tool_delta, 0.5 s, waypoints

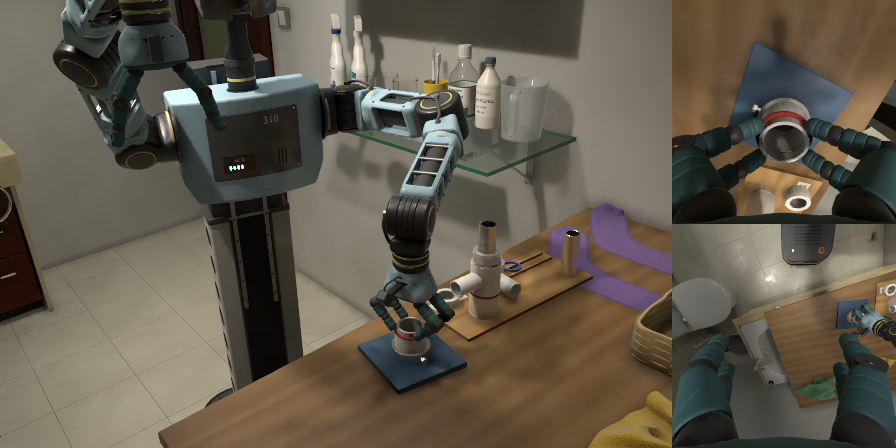R -240 213 775, 0 100 0, 93 0 36, 112, tips 19 -66 131, 19 66 131, -19 66 131, -19 -66 131. L 95 621 843, 0 100 0, -78 0 62, 35, tips 19 26 111, 19 -25 112, -19 -25 112, -19 26 112. Base. Camera 680, -2 43 90, 100 6 0

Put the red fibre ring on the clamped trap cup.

R499500500 L500500502501499500576t500539520i500460520m500461520r500538520 B500500500
